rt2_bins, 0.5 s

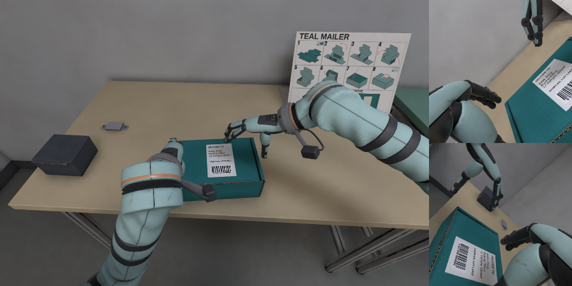R 469 -77 164, 8 21 -97, 34 91 23, 81, tips 13 -10 103, 17 89 104, 3 90 106. L 419 82 149, 27 2 -96, -96 -9 -28, 81, tips 13 8 104, 17 -86 105, 3 -87 105. Base. Head 0 40. Camera 137 -1 530, 69 0 -73, 0 -100 0

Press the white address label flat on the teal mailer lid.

0 140 37 155 120 130 110 0 128 128 128 128 128 128 128 128 128 145 181 161 128 128 129 0 128 128 128 128 127 128 128 128 128 128 128 128 128 128
